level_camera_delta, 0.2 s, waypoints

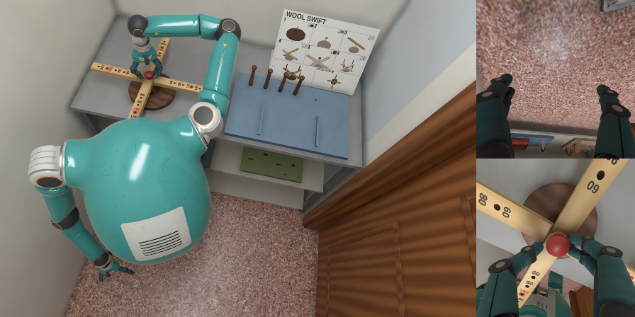R -258 955 817, -3 100 -1, 92 3 39, 38, tips 0 -28 145, 12 28 147, -12 27 147. L -429 1640 102, 10 96 -25, 99 -7 16, 126, tips 0 75 145, 12 -74 147, -12 -74 147. Base. Camera 1873, 10 90 43, 99 -11 0

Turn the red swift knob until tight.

R501500500501448500501t500500500i500500500m500500500 B500500500
